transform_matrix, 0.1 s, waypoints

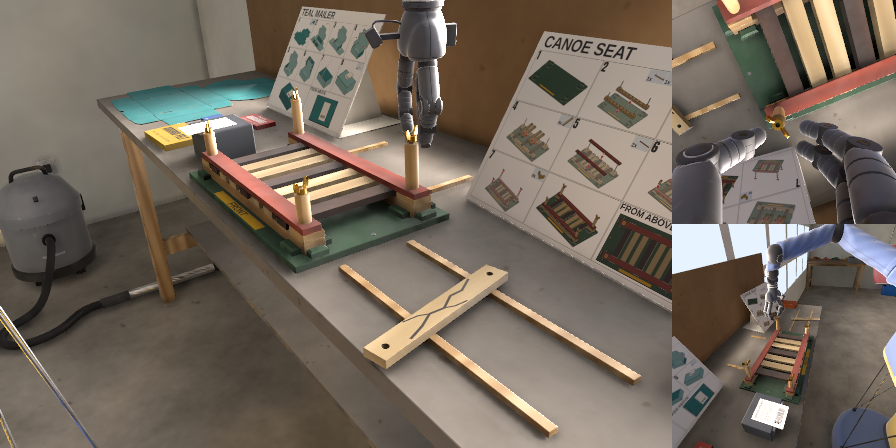R 801 -238 972, -1 4 -100, 43 90 3, 41, tips 0 -35 176, 15 29 178, -15 28 178. Base. Camera 256 -958 1244, 42 80 -43, 86 -50 -8
matrix: -0.902 0.432 -0.012 0.801 0.432 0.901 0.040 -0.238 0.028 0.031 -0.999 0.972; gripper: 0.041; thumb: 0.000 -0.035 0.176; index: 0.015 0.029 0.178; middle: -0.015 0.028 0.178
base: 0.000 0.000 0.000

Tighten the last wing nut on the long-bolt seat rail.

matrix: -0.902 0.432 -0.009 0.798 0.431 0.902 0.027 -0.235 0.020 0.021 -1.000 0.974; gripper: 0.037; thumb: 0.000 -0.031 0.176; index: 0.015 0.030 0.178; middle: -0.015 0.029 0.178
base: 0.000 0.000 0.001
